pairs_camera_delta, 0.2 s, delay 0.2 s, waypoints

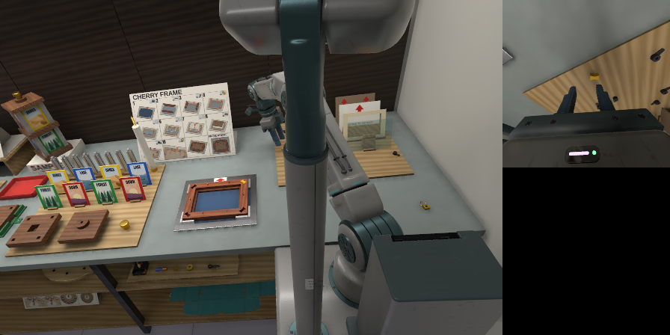R 115 -111 1216, 38 78 50, 38 -62 69, 38. Base. Camera 768, -13 -77 -63

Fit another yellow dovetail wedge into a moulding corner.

position x=+15 y=-2 z=+19 rotation rx=+0.5 ry=+4.6 rz=+2.6 grip=-1 | base forward=+0 left=+0 turn_left=+0.0
